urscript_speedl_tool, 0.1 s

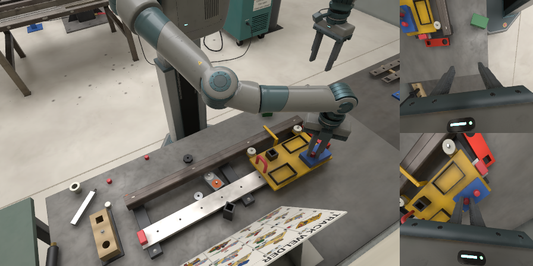R 368 739 526, 1 100 0, 93 0 -36, 17. L 443 577 844, 0 100 0, -48 0 88, 69. Base. Camera 835, -4 76 65, 100 5 0

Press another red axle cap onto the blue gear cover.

speedl(in_tool([-0.001, 0.004, 0.004, -0.01, 0.03, 0.00]), a=5) # right
rq_move(200) # right
speedl(in_tool([0.000, 0.000, 0.000, 0.00, 0.00, 0.00]), a=5) # left
rq_move(118) # left
set_base([0.000, 0.000, 0.00])
